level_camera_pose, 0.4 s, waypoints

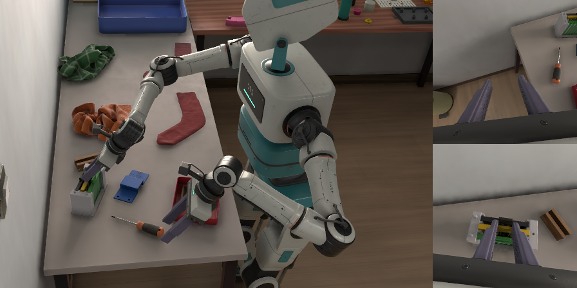R -329 1281 1349, -57 81 9, 15 0 99, 29. L -47 1126 991, -54 84 0, 0 0 100, 54. Base. Camera 1403, 5 64 77, 100 -7 0
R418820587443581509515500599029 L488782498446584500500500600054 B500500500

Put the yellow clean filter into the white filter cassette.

R418824587443582509515500599019 L488781498446584500500500600054
